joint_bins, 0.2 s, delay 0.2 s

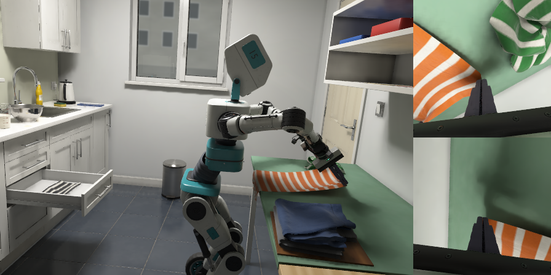R joints 110 41 -123 108 -127 50 -4, 608 -181 877, 67 7 -74, -75 2 -67, 2. L joints 96 45 -105 105 57 -48 -141, 608 135 878, 62 -25 -74, 54 82 17, 2. Torso joints 286. Base. Camera 10 -1692 1353, -4 98 -20, 100 6 7

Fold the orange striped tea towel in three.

119 122 130 110 122 119 125 0 120 120 133 106 133 138 132 0 128 128 128 128
